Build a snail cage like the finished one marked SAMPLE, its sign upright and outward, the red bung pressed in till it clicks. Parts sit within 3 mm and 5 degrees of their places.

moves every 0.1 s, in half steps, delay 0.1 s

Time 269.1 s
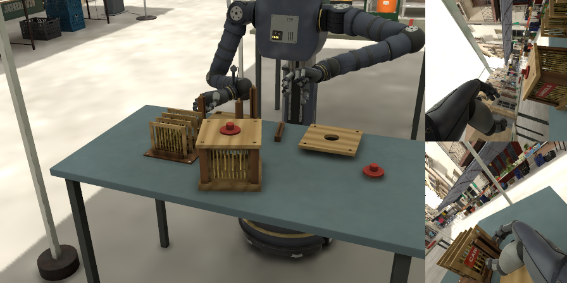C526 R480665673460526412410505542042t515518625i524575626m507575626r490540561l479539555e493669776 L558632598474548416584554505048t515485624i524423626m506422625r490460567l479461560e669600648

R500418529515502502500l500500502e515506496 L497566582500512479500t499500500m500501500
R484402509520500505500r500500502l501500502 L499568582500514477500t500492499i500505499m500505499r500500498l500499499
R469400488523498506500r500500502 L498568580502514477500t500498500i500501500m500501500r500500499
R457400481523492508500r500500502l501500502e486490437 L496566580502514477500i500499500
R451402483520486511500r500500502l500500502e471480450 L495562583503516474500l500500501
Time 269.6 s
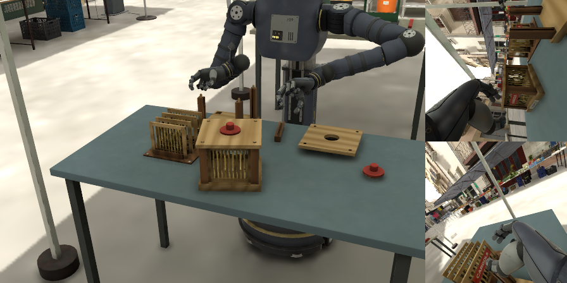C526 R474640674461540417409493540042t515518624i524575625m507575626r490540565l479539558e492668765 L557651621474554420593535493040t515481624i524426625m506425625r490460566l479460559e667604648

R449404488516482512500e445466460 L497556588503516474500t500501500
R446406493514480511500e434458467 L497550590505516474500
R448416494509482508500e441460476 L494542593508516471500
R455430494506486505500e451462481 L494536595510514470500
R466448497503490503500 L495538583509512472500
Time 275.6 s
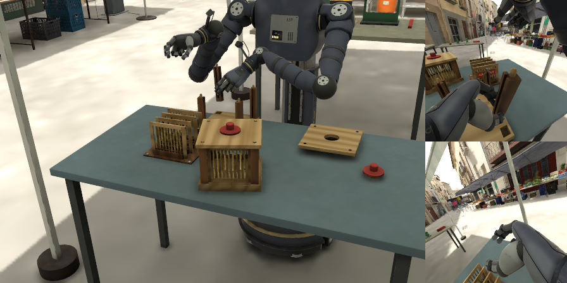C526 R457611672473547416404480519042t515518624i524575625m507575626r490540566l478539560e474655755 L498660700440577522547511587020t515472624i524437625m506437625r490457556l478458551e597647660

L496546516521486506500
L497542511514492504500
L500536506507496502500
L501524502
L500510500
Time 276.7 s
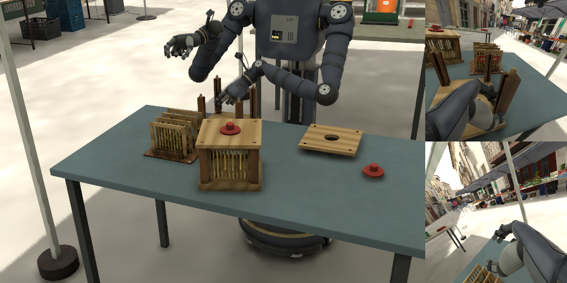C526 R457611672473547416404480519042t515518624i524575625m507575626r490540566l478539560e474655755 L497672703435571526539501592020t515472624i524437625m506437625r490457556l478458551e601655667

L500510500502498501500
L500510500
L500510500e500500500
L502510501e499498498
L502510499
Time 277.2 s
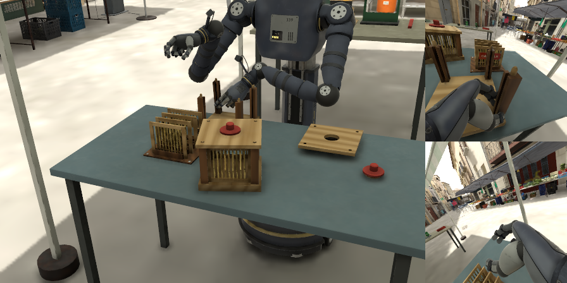C526 R457611672473547416404480519042t515518624i524575625m507575626r490540566l478539560e474655755 L497675703434571526538501593020t516472624i524437625m506437625r490457556l478458551e602656667

L500510500
L500512500
L500510500
L500510500
hold
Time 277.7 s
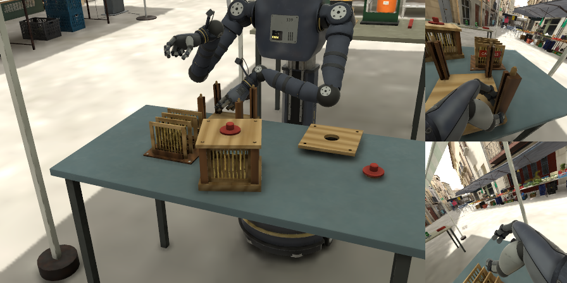C526 R457611672473547416404480519042t515518624i524575625m507575626r490540566l478539560e474655755 L497678703434570527538500593020t516472624i524437625m506437625r490457556l478458551e603656668

hold
Lt500490498i499505499
Lt500491498i499504499
R497500503500498500500 Lt500493498i499503499m500503499
R483492513502492501500 L500500500t500498500i500501500m500501500
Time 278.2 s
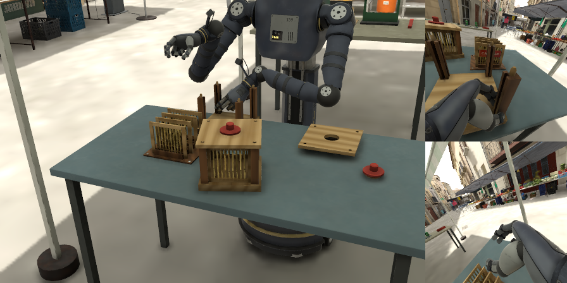C526 R457611672474547416404480519042t515518624i524575625m507575626r490540566l478539560e473655756 L497678703434570527538500593020t516472624i523437625m506437625r490457556l478458551e603657668

R464482527504488501500 L500498500t500501500i500499500m500499500
R445472547509482504500e456470569 L498498501t500502500i500498500m500498500
R435464565515478508500e446456593 Lt500503500i500496500m500496500
R439458578520480513500 Lt500504500i500495500m500495500
R450458579525486516500 L502496499t500508500i500490500m500490500r500502504l501502503
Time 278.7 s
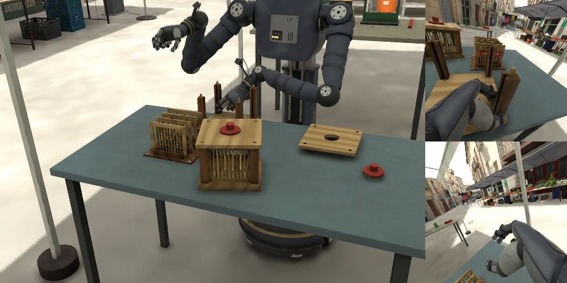C526 R443603686484556419404473500042t515518624i524575625m507575626r490540566l478539560e462646775 L496678703434571527538500593028t515476625i524433626m506433625r490457556l478458551e603656668

R462464569525492516500 L513482494t500506500r500501504l500501503
R469470559520494513500 L520464484501498502500r500500505l500501504
R475478545515496508500 L515442464504496507500r500501505e514480471
R482484532512498507500 L503428447507496510500t500493500i500505500m500505500r500501506l501502505e514472463
R490492515 L484428432508494512500t500493500e508470464
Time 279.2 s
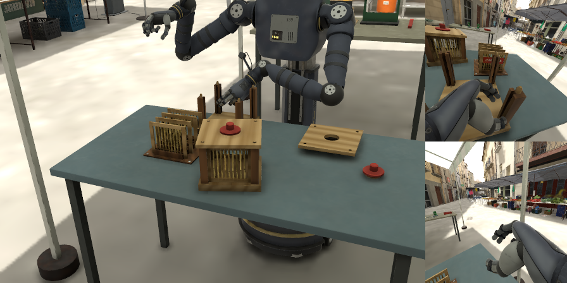C526 R435596701482568429408463489042t515518624i524575625m507575626r490540566l478539560e457636788 L499666696430567527536500593040t515480625i523426626m506426625r490460564l478460557e606653662

L470434425506494513500t500499500i500505500m500505500e499468469
L466434425500496506500t500499500i500501500m500501500e487456464
L469432422492498494500t500495499i500503499m500502499r500500499e475442457
L471432421485502484500t500497500i500503500m500503500r500501500e466426454
L469436422483506476500t500498500i500502500m500502500e458414456
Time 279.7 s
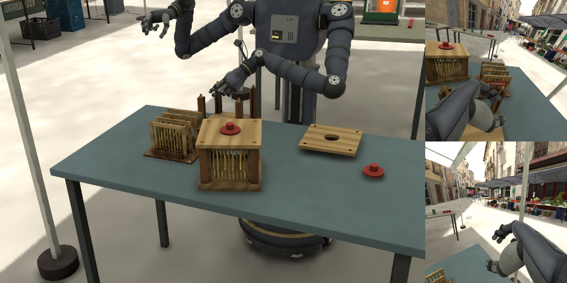C526 R434596702481568429408463489042t515518624i524575625m507575626r490540566l478539560e457636788 L491647674430568523534503594027t515474624i523432625m506432625r490460566l479461559e602638651

L456448419483506472500t500495499i500503500m500504499r500500498l500499499
L441462419488506472500t500498500i500501500m500501500r500499500l500499500
L430480423492504473500t500495499i500503499m500503499r500499499l500500499
R501500502 L425494428495504476500t500502500i500499500m500499500r500500501l501500501e430438510
L433510440496504480500
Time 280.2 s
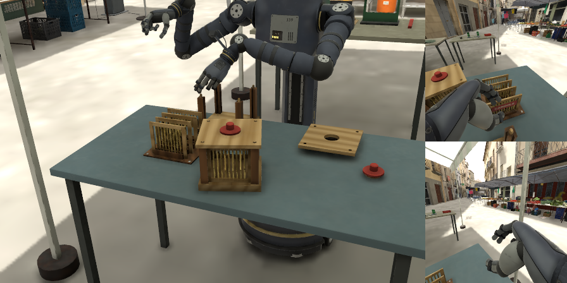C526 R434596702481568429408463489042t515518624i524575625m507575626r490540566l478539560e456636788 L475639652452585519540502592020t515470624i523435625m506435624r490459565l478461559e585618648

L445522455497502484500t500503501i500499501m500499501
L464532477
L481534493499500498500e484496509
L494524500
L500506500498500501500
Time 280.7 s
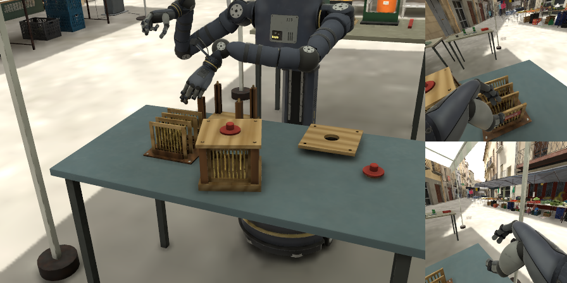C526 R434596702481568429408463489042t515518624i524575625m507575626r490540566l478539560e457636788 L466646646459589519541500591024t515473625i523434626m506434625r490460566l479461560e577614652

hold
hold
L500502500
hold
hold
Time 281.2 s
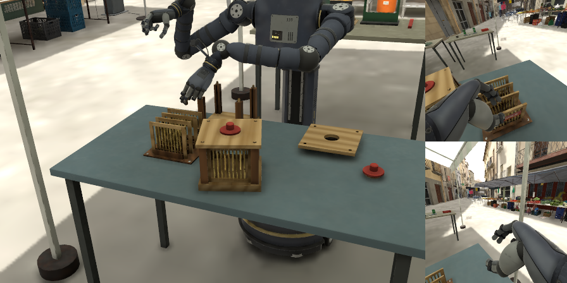C526 R434596702481568429408463489042t515518624i524575625m507575626r490540566l478539560e457636788 L466646646459589518541500591024t515473625i523434626m506434625r490460566l479461560e577614652

hold
hold
hold
hold
L499510502
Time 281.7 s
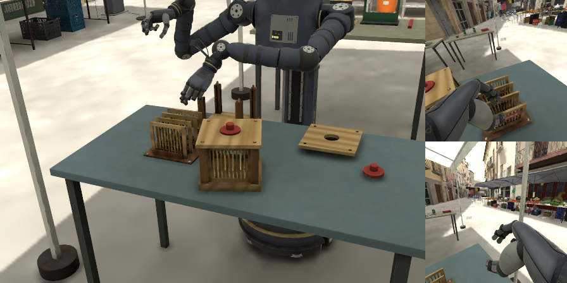C526 R434596702481568429408463489042t515518624i524575625m507575626r490540566l478539560e456636788 L466646646459589518541500591024t515473625i523434626m506434625r490460566l479461560e577614652

L495522506e496496501
L492534507e494492502
L491540505502500499500t500495500i500505500m500504500e492490502
L492540502t500495499i500503499m500502499e492490502
L494530500t500493499i500504499m500503499r500500497l500500498e492490502
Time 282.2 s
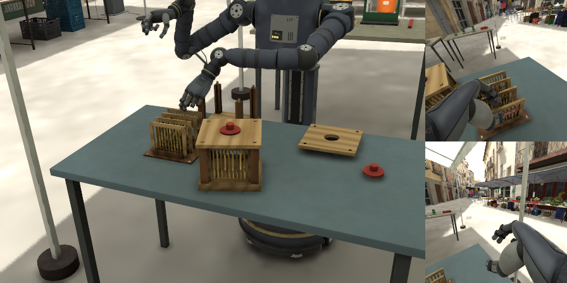C526 R434596702481568429408463489042t515518624i524575625m507575626r490540566l478539560e457636788 L464655647459589519541499591018t515469624i523437625m506436625r490460566l479461560e576613652

L496522499t500496500i500505500m500505500r500500501l500501500e495498504
L496514499i500503501m500504501r500500501
L498508499t500497500i500504500m500504500l500500501
Lt500496500i500506500m500505500
Lt500496500i500506500m500505500
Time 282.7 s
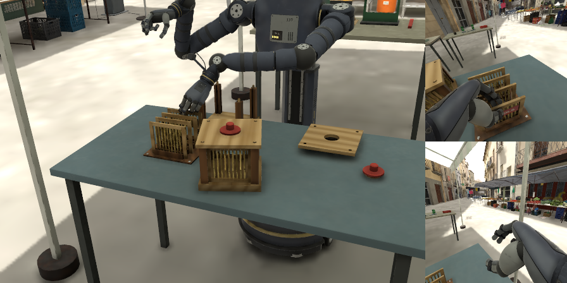C526 R434596702481568429408463489042t515518624i524575625m507575626r490540566l478539560e457636788 L463659647459589519541499591006t515464624i524443626m506442625r490460566l479461560e574613653

Lt500496500i500506500m500505500
Lt500501500i500501499m500505500
Lt500495498i499503498m500501499r500500499
Lt500491497i499504498m500501498r500500497l501500497
hold
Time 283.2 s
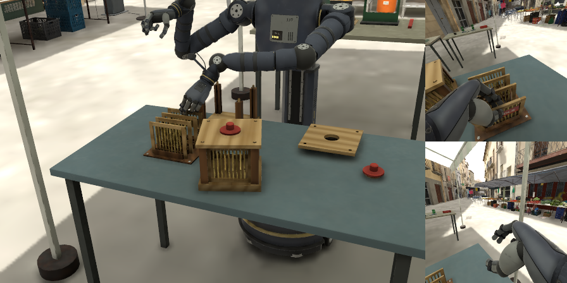C526 R434596702481568429408463489042t515518624i524575625m507575626r490540566l478539560e457636788 L463659647459589519541499591003t515463624i524446625m506445625r490460565l479461559e575613653

Lm500503499r500500497
Lr500500497l500500498
L500496500r500500497l500500498
L500480500
L500458500t501493498r500499498l500499498
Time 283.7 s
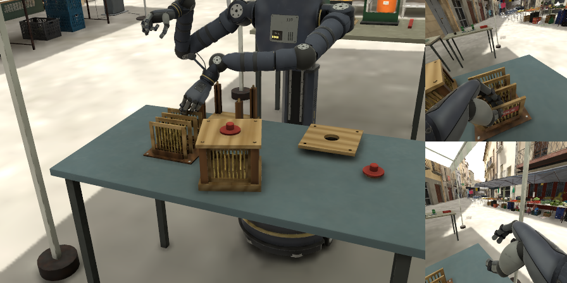C526 R434596702481568429408463489042t515518624i524575625m507575626r490540566l478539560e457636788 L463657647459589519541499591002t515463624i524446626m507445625r490460561l479461555e574612653

L502432501e501460489
L507414502501500502500e508446483
L519410507502500506500m499503498r500499499l500499499e518448476
L532416511503502510500
L554434520505502517500
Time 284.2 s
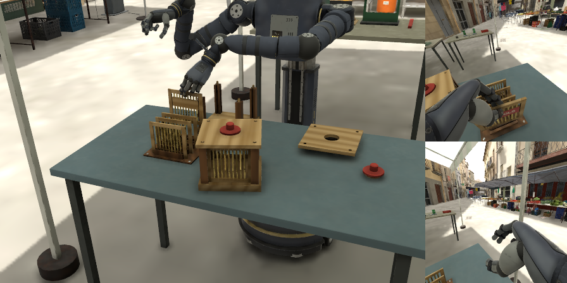C526 R434596702482568429408463489042t515518624i524575625m507575626r490540566l478539560e456636788 L467636649455587520542500591002t515463624i524446626m506445625r490459559l478459553e579601647

L572450525506502521500
L579460529504498513500
L578456531499496502500
L571448529497496490500e533456484
L561440524497498482500
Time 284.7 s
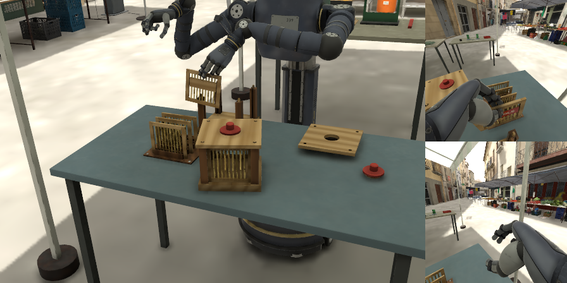C526 R435596702482568429408463489042t515518624i524575625m507575626r490540566l478539560e456636788 L487622656448583520540503592002t515463624i524446626m506445625r490458559l478459553e596597639

L553444516499500482500
L544458508499502484500
L528486502499502488500
L513514500500502494500
L504520501
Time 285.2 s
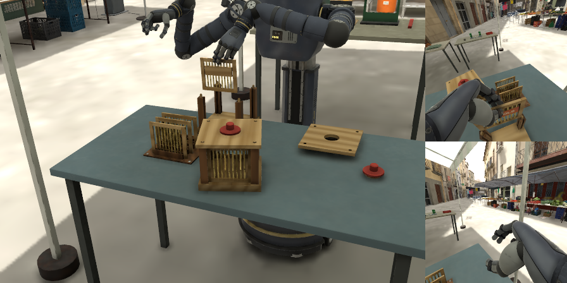C526 R435596702481568429408463489042t515518624i524575625m507575626r490540566l478539560e457636788 L497615659459589519540499591002t515463624i524446626m506445625r490458559l478459553e599590638

L500512500
L500506500
hold
hold
hold
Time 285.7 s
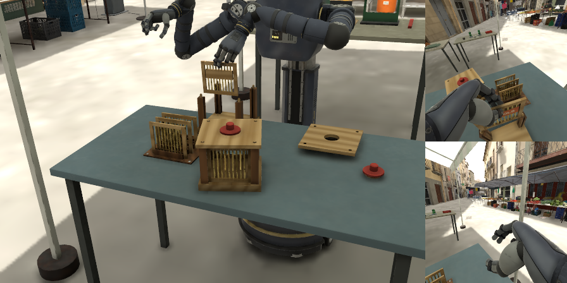C526 R434596702481568429408463489042t515518624i524575625m507575626r490540566l478539560e456636788 L497617659459589519541499591002t515463624i524446626m506445625r490458559l478459553e599591638

L500508500501496502500
L499514498501494504500
L499516498501496504500
L499516498
L500516500501498502500
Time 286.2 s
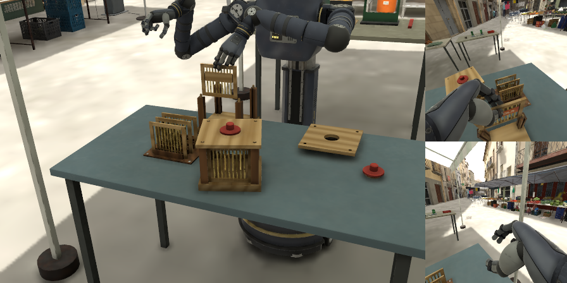C526 R434596702481568429408463489042t515518624i524575625m507575626r490540566l478539560e456636788 L497620658456588519538499593002t515463624i524446626m506445625r490458559l478459553e599594638

L500516500
L502514499
L502510499
L500506500
hold
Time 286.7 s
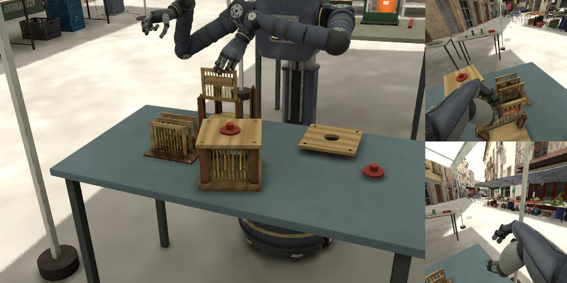C526 R434596702481568429408463489042t515518624i524575625m507575626r490540566l478539560e456636788 L497623658456588518537499593002t515463624i524446626m506445625r490458559l478459553e600596638

hold
hold
L501510502e500496500
L501524504
L502538501498500501500
L502550501
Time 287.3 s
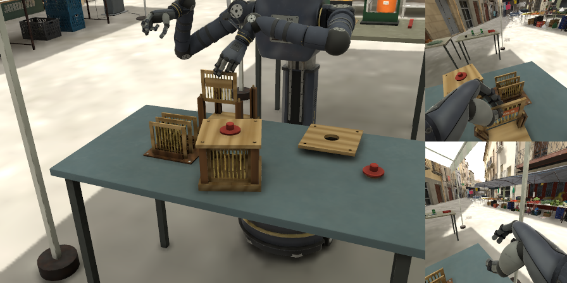C526 R434596702481568429408463489042t515518624i524575625m507575626r490540566l478539560e456636788 L497627659456588518537499593002t515463624i524446626m506445625r490458559l478459553e600598638

L501554502
L500554500
L502554499
L502554499e505526503
L500552500e503522503
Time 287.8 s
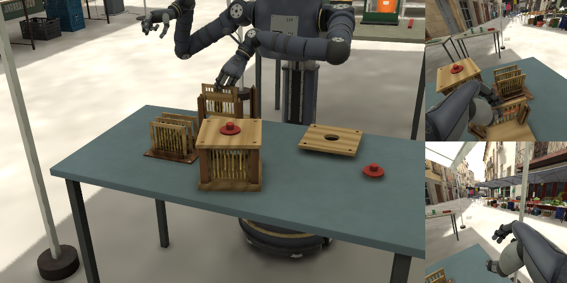C526 R434596702481568429408463489042t515518624i524575625m507575626r490540566l478539560e456636788 L497642659456588518537500593002t515463624i524446626m506445625r490458559l478459553e601607639

L500546500e505522503
L500540500
L502532499
L500522500
L500512500
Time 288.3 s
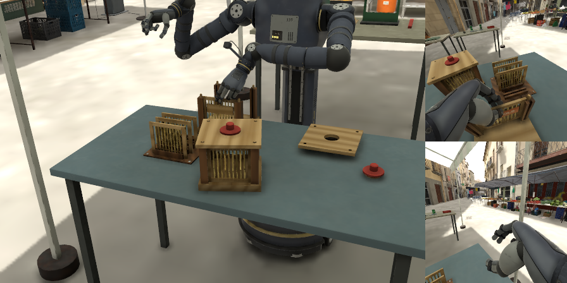C526 R434596702481568429408463489042t515518624i524575625m507575626r490540566l478539560e457636788 L497654659456588518537500593002t515463624i524446626m506445625r490458559l478459553e602612640

hold
hold
R503510482505498503500t500504501i500495500m500494500 Lt501496499i499502499m500501499
R506520465512494507500 L500500500t499500500i500501500m500501500
R512530447520490513500t500505500i500495500m500494500 Lt500502500i500498500m500499500
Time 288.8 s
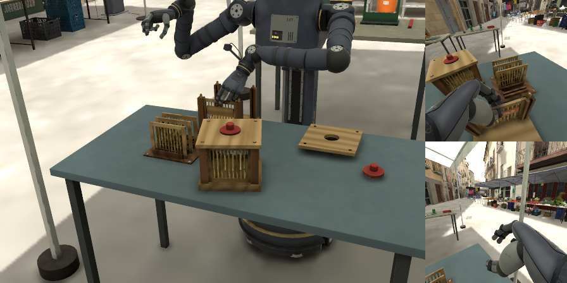C526 R435597700481570431408462487038t515520625i524573625m507572626r490540566l478539560e455635787 L497654659455588518537500593003t515463624i524446626m506445625r490458559l478459553e602612640

R516540433527486515500t500506500i500495500m500496500 L499498498t500503500i500497500m500497500
R517544428529486514500t500502499i500499500m500499499 Lt500503500i500496500m500496500
R519544428527486515500t500506499i499497500m500496499r500500499l501500499 L502496499t500507500i500490500m500492500r500500502l500500501
R519542430528486517500t500502500i500499500m500499500r500500501l501500500 L508480498i500490500m500492500r500500503l500500503
R520542432528486517500t500505499i500497499m500497499r500500499l500500499 L518460491499498502500t500505500i500493500m500494500r500500504l501502505
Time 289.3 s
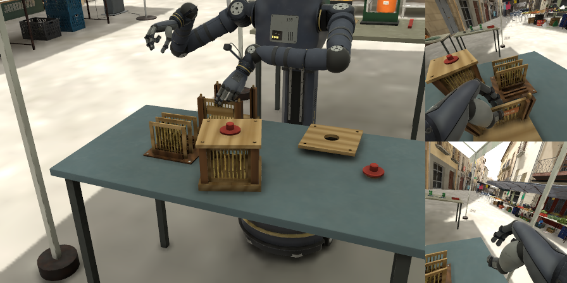C526 R439609682478583448417456465025t515527624i524567625m507566625r490540566l479539559e452631775 L498654659456588518537500593017t515470625i524438626m506438625r490459560l478459554e602612639

R522542433528486517500t499500500i500499500m500501500r500500501l500500501 L540446474502492508500t500502500e544476485
R523542435528486517500t500499500 L563442459503488512500r500500502l501501503e575474480
R524540439528488517500 L579450448504486513500r500500502l500500502e594486485
R525540443528488517500 L586462444504484515500e606494492
R526538445527488515500l500500499 L585466442505484517500r500501501e612492499
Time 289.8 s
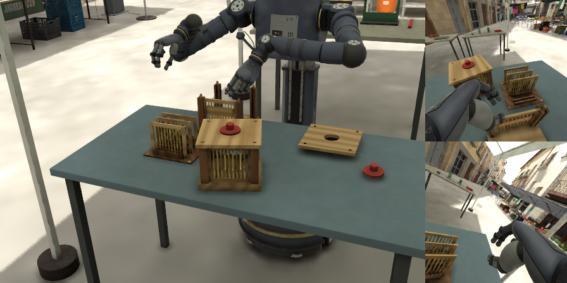C526 R445621665469590469430456443024t515527624i524566625m507566625r490540567l479539560e454631757 L512640649446583514528501596024t515473625i524434626m506434625r490459564l479461559e623607636

R527536448527488515500 L583466442503484518500r500501501
R529532450529488514500 L583464442503484518500
R530528452531488514500 L583460442501484518500
R532526451531488512500 L581458443498484515500r500500501e598480528
R532524453532488509500 L579458444495486512500e589476533
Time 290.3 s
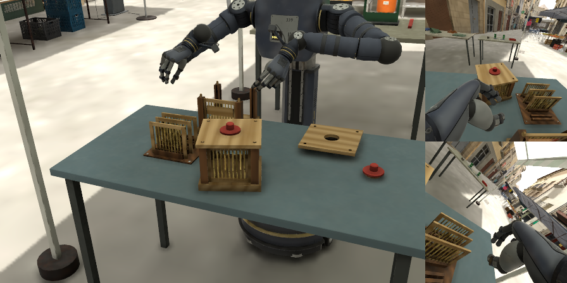C526 R452631651458591491444467424024t515527624i524566625m507567625r490540567l478539559e459629740 L535629632431572506512503599024t515473625i524434626m506434625r490460565l479461559e653604641

R531522456531490508500 L577458444493488504500e583474534
R531522458531490508500 L577458444491490496500e568472534
R531524458531488508500 L577456444486490489500e555468532
R530526460531490508500 L576458445486492481500
R523532466528492509500 L567462449486494479500
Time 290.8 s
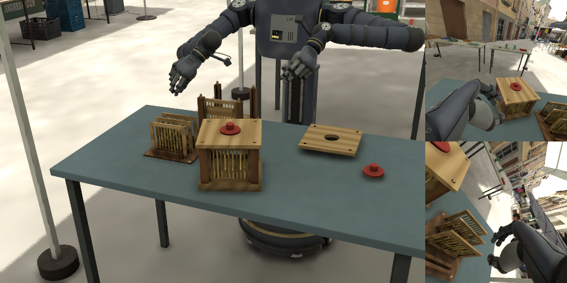C526 R461637640451586514454489412024t515527624i524566625m507567625r490540567l478539559e467623723 L557617616432573492501512599024t515473625i524434626m506434625r490460566l479461559e671596650

R517536472523492506500 L554468457488494481500
R506538484513494502500 L541476469491496484500
R497534497504498501500 L529484479492498488500
R495520504 L514490490
R497506503
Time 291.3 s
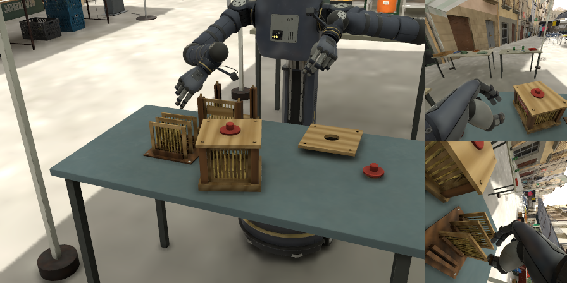C526 R463646635447581525458500409024t515527624i524566625m507567625r490540567l478539559e471624719 L570611607445581483500521598024t515473625i524434626m506434625r490460566l479461559e676594653

hold
L500502500
hold
hold
R497510503
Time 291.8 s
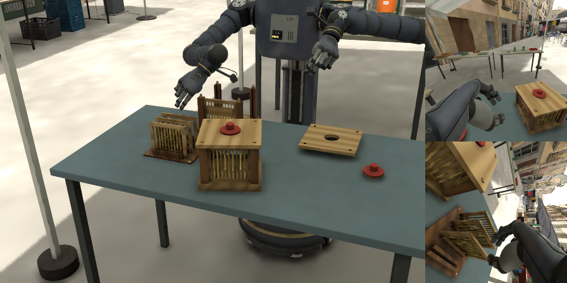C526 R463647635447581524459500409024t515527624i524566625m507567625r490540567l478539559e471624719 L570611606445581483500521598024t515473625i524434626m506434625r490460566l479461559e676594653

R493520504500498500500
R489532505
R487540506t500503500i500496500m500497500
R487540506t500504500i500495500m500496500
R488532503i500495500m500496500
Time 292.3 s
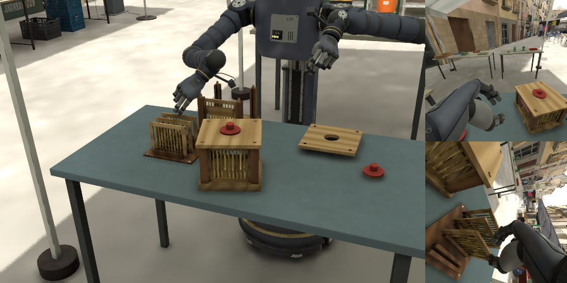C526 R460654637446581524459500409021t515529624i524564626m507565625r490540567l478539559e470628723 L570611607445581483500521598024t515473625i524434626m506434625r490460566l479461559e676594653

R492522500t500503500i500495500m500496500
R493514498t500503500i500495500m500496500
Ri500494500m500496501
R500502500t499503500i500494499m500496500
Rt499503501i500494500m500495500
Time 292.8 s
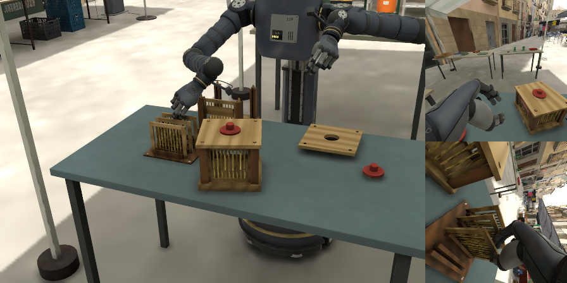C526 R459659636446581524459500409009t516533624i524555626m507559626r490540567l478539559e471630723 L570611607445581483500521598024t515473625i524434626m506434625r490460566l479461559e676594653

Rt500503501i500496500m500494500
Rt500499500i500500499m500495500
Rt501504499i499497499m500499499r500500499
Rt501509497i499496498m499499498r500500497l501501498
hold
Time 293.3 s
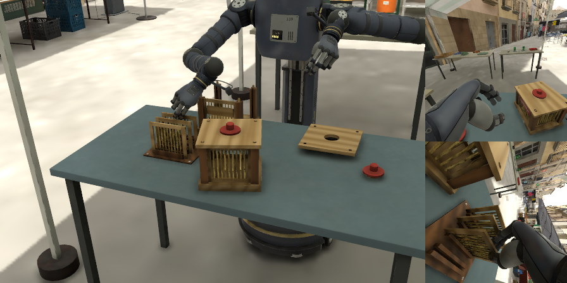C526 R459659636446581524459500409003t515535625i524552626m507553625r490540566l478539559e471630723 L570611607445581483500521598024t515473625i524434626m506434625r490460566l479461559e676594653

Ri499495499r500500497l501500497
Rm500498499r500500497l500500498
R500496500r500500497l500500498
R500476500r500500497l500500498e491484496
R501452502
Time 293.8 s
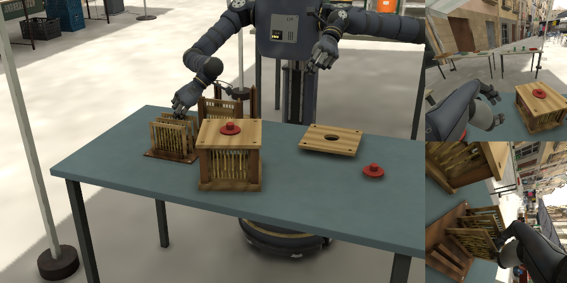C526 R459658636447581524459500409002t515536624i524552626m506554625r490540561l479540555e470628723 L570611607445581483500521598024t515473625i524434626m506434625r490460566l479461559e676594653

R504424505500496500500r500501498l500501498
R507406510500488500500
R514408519500478500500
R517424528502470499500r500501499
R518444532502466499500
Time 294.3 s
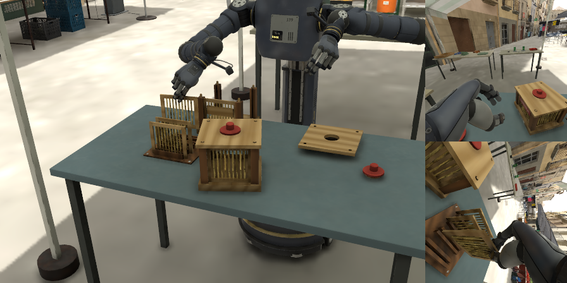C526 R461637639444581517471500404002t515536624i524552626m506554625r490541559l478541553e464621725 L570611606444581483500521598024t515473625i524434626m506434625r490460566l479461559e676594653

R520460532500464500500
R522472531500464500500
R520476532500464500500
R520478532500464500500e472492546
R520480532500464500500
